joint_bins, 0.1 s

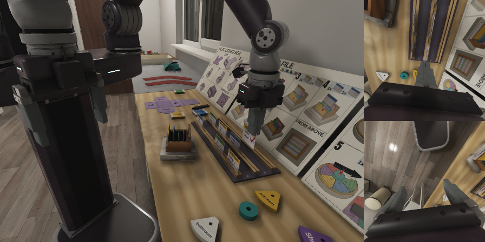R joints -11 13 14 133 0 21 11, 323 -137 979, 0 0 -100, 0 100 0, 94. L joints 2 40 34 63 -1 42 -40, 536 211 894, 1 1 -100, 62 78 1, 0. Torso joints 740. Base. Camera 665 -261 1140, -55 71 -44, 79 62 0

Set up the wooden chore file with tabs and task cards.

128 128 128 128 128 128 128 255 125 111 136 145 126 119 128 0 128 128 128 128
